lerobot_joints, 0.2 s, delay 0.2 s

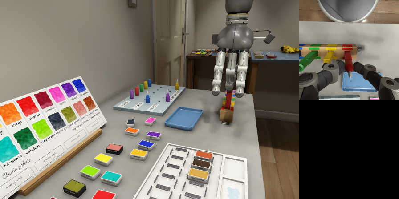R joints -24 23 18 141 -18 21 -80, 304 232 122, -3 4 -100, -62 79 5, 13, tips 0 -19 175, 30 106 170, 0 17 177, -30 106 171. Torso joints 830. Base. Camera -135 738 302, 84 -42 -34, -46 -89 -4
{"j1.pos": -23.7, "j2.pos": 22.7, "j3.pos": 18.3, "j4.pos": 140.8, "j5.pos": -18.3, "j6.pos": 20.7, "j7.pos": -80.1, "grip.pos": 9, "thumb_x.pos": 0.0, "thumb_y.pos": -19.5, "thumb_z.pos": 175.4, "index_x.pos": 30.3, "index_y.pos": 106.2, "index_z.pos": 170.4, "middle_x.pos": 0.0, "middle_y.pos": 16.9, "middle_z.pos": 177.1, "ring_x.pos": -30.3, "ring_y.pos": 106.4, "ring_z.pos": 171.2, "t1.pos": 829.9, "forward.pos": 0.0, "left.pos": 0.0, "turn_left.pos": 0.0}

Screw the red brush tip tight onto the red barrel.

{"j1.pos": -37.0, "j2.pos": 21.1, "j3.pos": 5.2, "j4.pos": 142.4, "j5.pos": -4.1, "j6.pos": 16.5, "j7.pos": -41.9, "grip.pos": 0, "thumb_x.pos": 0.0, "thumb_y.pos": -14.4, "thumb_z.pos": 173.4, "index_x.pos": 30.3, "index_y.pos": 98.4, "index_z.pos": 174.5, "middle_x.pos": 0.0, "middle_y.pos": 9.9, "middle_z.pos": 174.1, "ring_x.pos": -30.3, "ring_y.pos": 107.4, "ring_z.pos": 169.7, "t1.pos": 829.9, "forward.pos": 0.0, "left.pos": 0.0, "turn_left.pos": 0.0}
